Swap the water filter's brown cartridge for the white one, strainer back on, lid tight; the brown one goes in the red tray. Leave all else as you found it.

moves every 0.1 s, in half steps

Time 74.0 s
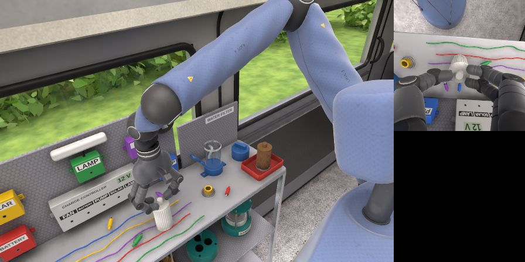C533 R462641378500600500421500439024t500476659i515522660m485522660e558523429

R500516498
R500510498
R500502498
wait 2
R500500498t500505500i500495500m500495500
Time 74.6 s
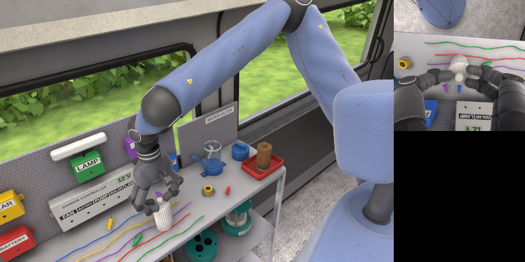C533 R462642378500600500421500439023t500476659i515522660m485522660e557524430

R500498498
R500496498t500505500i500495500
Rt500503500i500495500m500495500
Rt500503500i500495500
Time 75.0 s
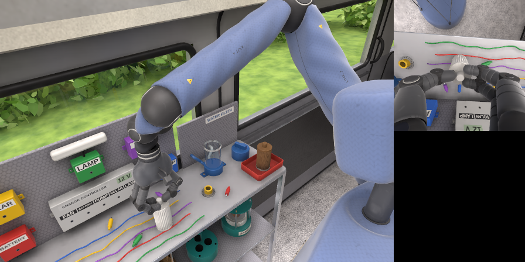C533 R462642378500600500421500439011t500482659i515516660m485516660e557524430

Rt500503500i500495500m500495500
Rt500499500i500495500m500500501
Ri500495500m500501500
Ri500495500
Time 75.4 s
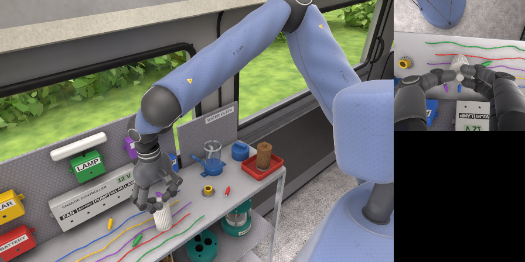C533 R462642378500600500421500439009t500481659i515510660m485515660e557524430

Rt500502499i500500499m500498499
Rt500505497i500499498m500495498
Rt500505498
Rt500505498i500498499
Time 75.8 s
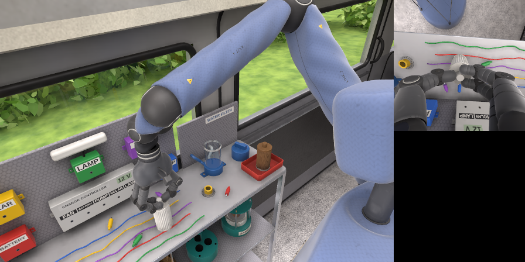C533 R461642378500600500421500439006t500483658i515509659m485514660e557524430

R502488498
R502476498t500505498i500498499m500494498
R502454500i500497499
R509436502e533474484
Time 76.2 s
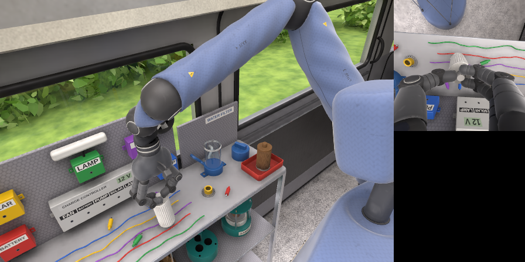C533 R462635378500600500421500439004t500484658i515508659m485514661e559522429

R525420511t500505497m500493496e557466487
R548414522t500506497i500497499m500492496e575464495
R567420534e590468508
R577432542t500507497m500491496e598474516
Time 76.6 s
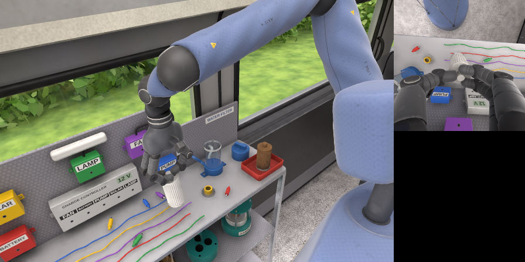C533 R473619384499600500421499439003t500485658i515507658m485514661e575514428

R579440550e599480518
R578444556e598482514
R572452565e593486513
R565460577e587490511
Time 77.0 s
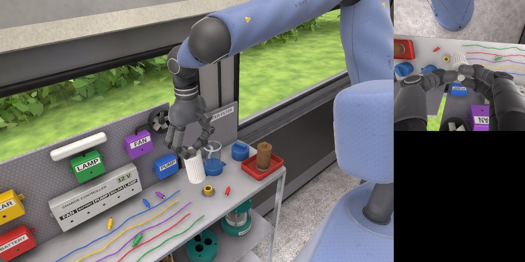C533 R489608397499600500421499439003t500485658i515507658m485514661e597511432

R554470590e574494510
R545480598e561498508
R534488603e549502509
R526494605t500506497m500490494e537504510
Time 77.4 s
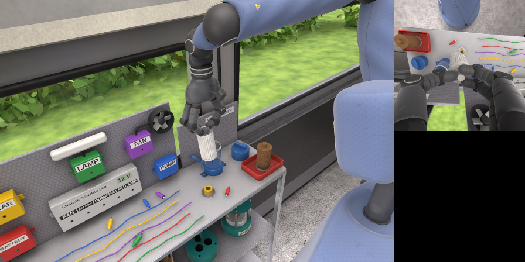C533 R498604419499600499421499439003t500485658i515507658m485514661e611511435

R522498604e529504510
R520500596e523504509
R516498576e516504507
R512500553e509502504
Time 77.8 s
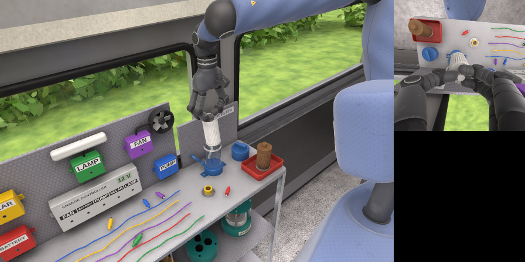C533 R502604437500600499421499439003t500485658i515507658m485514661e616512437

R507504529e503502503
R501506514e499502506
R499506504e499504506
Re501504504
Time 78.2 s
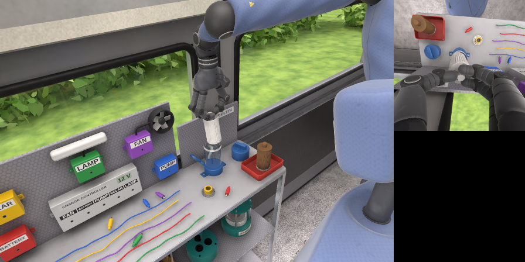C533 R503606441500600500421500439003t500485658i515507658m485514661e617512438

R500500498
Ri500499500
hold
hold
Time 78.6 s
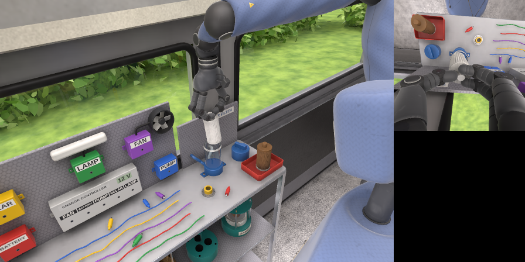C533 R503606441500600500421500439003t500485658i515507659m485514661e617512438

R493508497
R487518499
R487520499
R494518499
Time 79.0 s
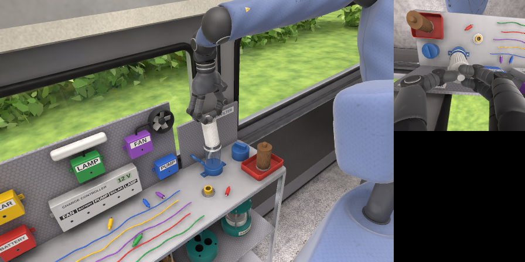C533 R501610441500600500421500439003t500485658i515507659m485514661e614514440

R500516498
R502514498m500489493
R501514496e503506512
R499514496e500506510
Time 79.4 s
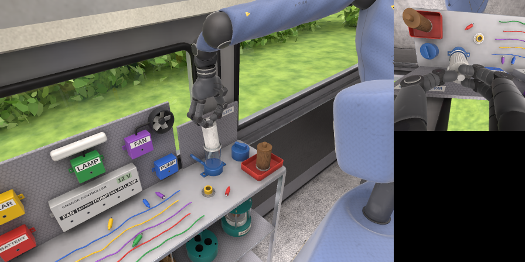C533 R501614441500600500421500439003t500485658i515507659m485514661e614515442

R499514496e501506512
R500512498e501508512
R500508498e500506510
Re501504506
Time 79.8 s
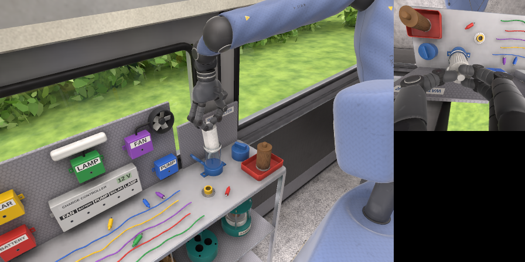C533 R501616441500600500421500439003t500485658i515507659m485514661e614516444

hold
hold
R503512497
R507530496
R512542497
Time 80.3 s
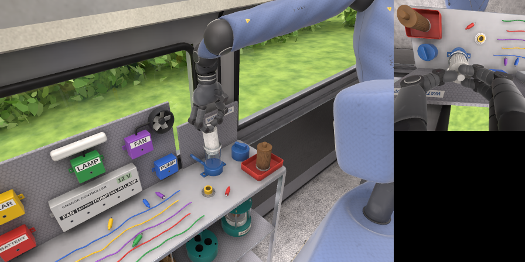C533 R502620441500600500421500439003t500485658i515507659m485514661e614517446

R512544497e506520527
R509548496t500506498i500499501m500489493e502520526
R505546495e496520526
R502542498e493518524
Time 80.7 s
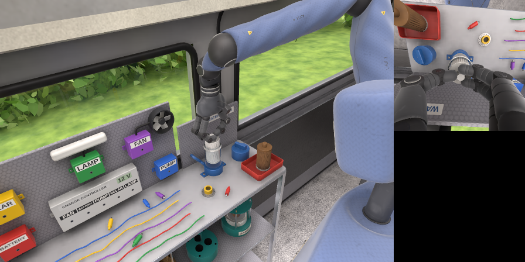C533 R503630441500600500421500439003t500484659i515507659m485514660e614521451

R500536498e492516520
R499526496e493512516
R501516496e497510513
Re494510512
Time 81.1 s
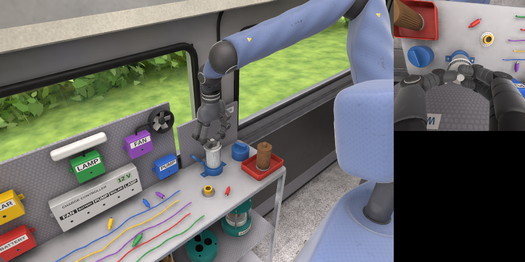C533 R503635441499600501421500439003t500484658i515506659m485514659e613523453

Rt500507496i500498498m500493498
R500506498
R500500498
hold
hold
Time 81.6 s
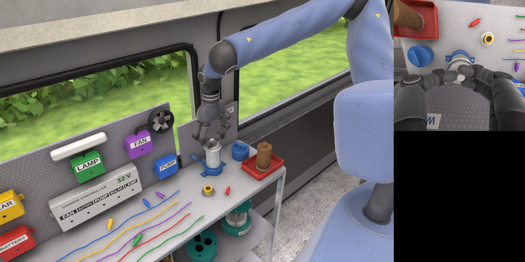C533 R503635441499600501421500439003t500485657i515506658m485514660e613523454

R501500496
hold
Rt500505498i500498499m500494498
R500498498t500502499i500499499m500498499
R500496498t500499500i500501500m500501500
Rt500498500i500502500m500502500
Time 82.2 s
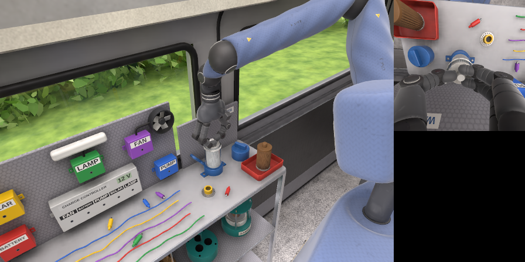C533 R503635441500600500421500439005t500484658i515507658m485515660e613523453

R499494496t500496500i500503500m500503500
R499492496t500495500i500505500m500504500
R500490498t500489500i500515500m500513499
R500478498t500489502i500519501m500512500
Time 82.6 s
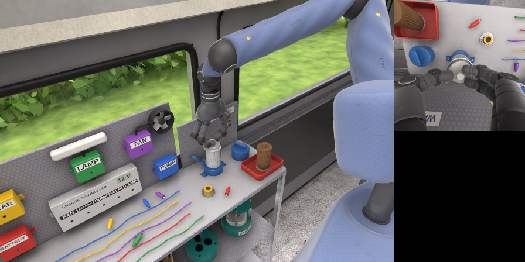C533 R503633441500600500421500439023t500475658i515517658m485524660e613523453

R500468498m500508500e509488486
R499468496500500500500t500497501i500508502e509488486
R501478496i500503501e505494493
R500490498t500500499e502498500
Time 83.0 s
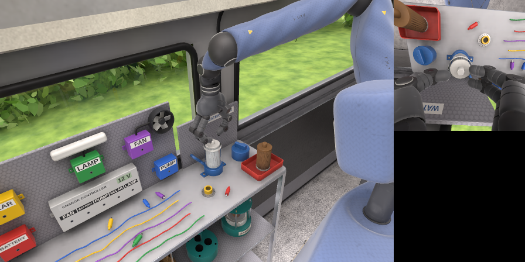C533 R504628441500600500421500439036t500470659i515528660m485529660e614521450

R500496498
hold
hold
R496482484t500498500i500502500m500502500
R493472469
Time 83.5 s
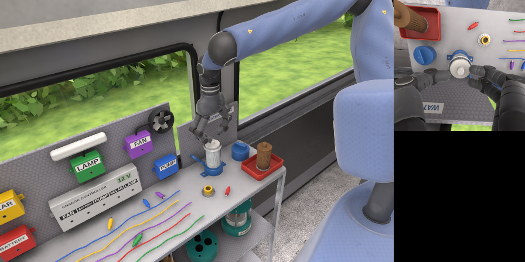C533 R503627440500600500421500439037t500470658i515529660m485529660e614520449

R486476440
R481490416e476492487
R478500404e468492487
R478508403e465496490
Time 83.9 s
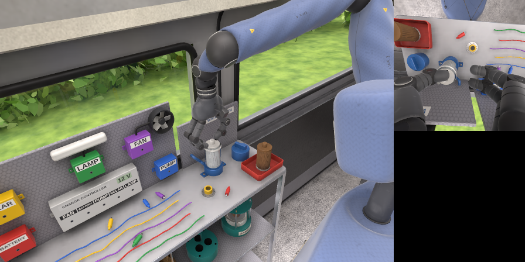C533 R500624425500600501421500439039t500468658i515530660m485531660e609517445

R481532416e461508507
R485560436e456522522
R493582463e457532537
R499594486e461538544
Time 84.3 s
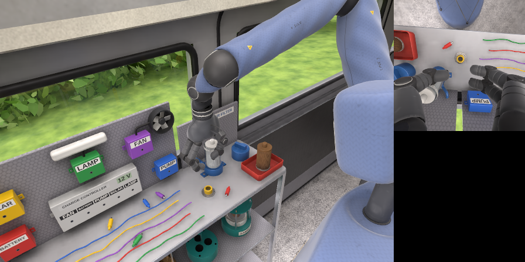C533 R497636411500600501421501439040t500468658i515530660m485531660e600520447

R499588496e465538543
R500576498e469536536
R501554496e480526527
R502536498
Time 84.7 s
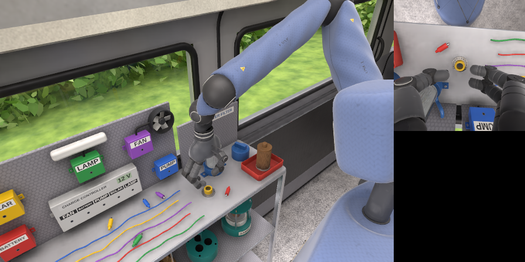C533 R497652411500600500421500439040t500468658i515530660m485531660e593526454

R500520498
R500512498
R500506498
hold
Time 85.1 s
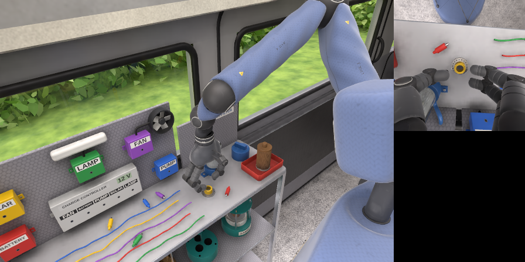C533 R497656411500600500421500439040t500468658i515530660m485531660e591528455

R499500496
hold
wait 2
R500514498t500501500i500499500m500498500
R500530498
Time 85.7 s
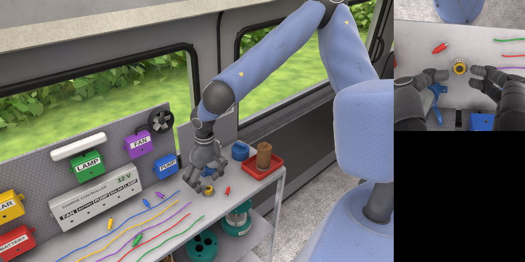C533 R497657411500600500421500439039t500468658i515530660m485530660e590529456

R497536497
R497532497e483514508
R499526496
R502520498
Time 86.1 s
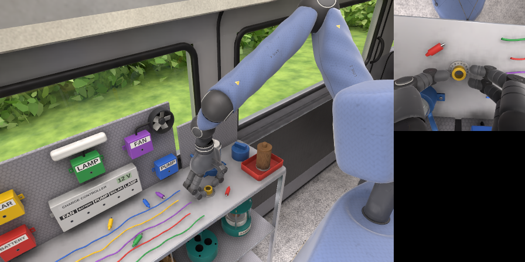C533 R496664411500600500421500439037t500469658i515529660m485529660e586532458

hold
hold
R500498498
hold
Rt500504500i500496500m500496500
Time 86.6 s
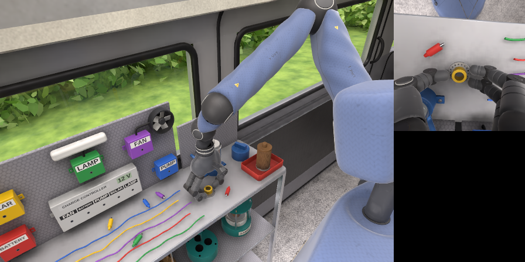C533 R496666411500600500421500439037t500469658i515529660m485529660e586533458

Ri500495500m500495500
Rt500504500i500495500
Rt500503500i500495500m500495500
Rt500503500i500495500m500495500
